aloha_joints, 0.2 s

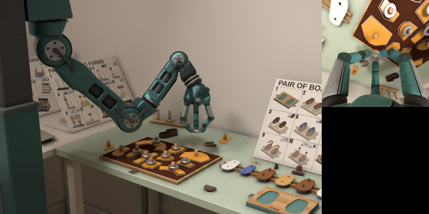R joints 28 37 103 -33 -110 -146, 467 -272 870, 1 1 -100, -12 99 1, 28, tips 0 -23 152, 19 11 151, -19 11 151. Torso joints 541. Base. Camera -736 -1102 1349, 74 61 -27, 63 -77 -1
[0.495, 0.644, 1.798, -0.584, -1.925, -2.541, 0.19, 0.000, -0.023, 0.152, 0.019, 0.011, 0.151, -0.019, 0.011, 0.151, 0.541, 0.000, 0.000, 0.000]

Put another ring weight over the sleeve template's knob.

[0.549, 0.569, 1.819, -0.578, -1.883, -2.507, 0.09, 0.000, -0.013, 0.148, 0.008, 0.004, 0.146, -0.008, 0.003, 0.146, 0.541, 0.000, 0.000, 0.000]
